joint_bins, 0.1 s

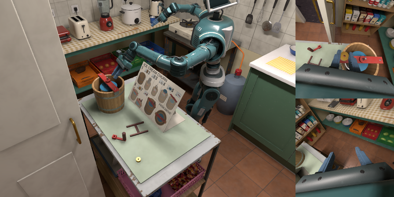R joints 82 71 -66 131 -124 78 60, 485 -272 1202, 77 0 -64, 0 -100 0, 65. L joints 94 62 -92 96 -131 79 76, 586 436 1135, 54 44 -72, 62 -78 -1, 24. Torso joints 492. Base. Camera 171 1417 1835, 16 -75 -64, -98 -21 0

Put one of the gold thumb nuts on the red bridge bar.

128 128 128 128 128 128 128 151 123 127 127 126 126 123 131 1 128 128 128 128
